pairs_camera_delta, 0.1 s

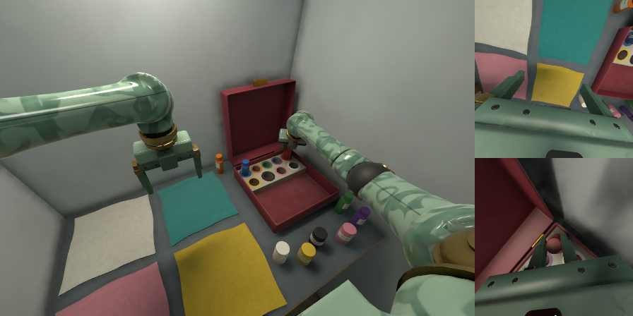R 233 -53 828, 7 32 94, 99 11 -11, 27. L -155 55 454, 0 75 66, 90 -29 32, 110. Camera 607, 0 -75 -66

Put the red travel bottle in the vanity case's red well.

R: position x=+0 y=+1 z=+0 grip=+17 | L: position x=+0 y=+0 z=+0
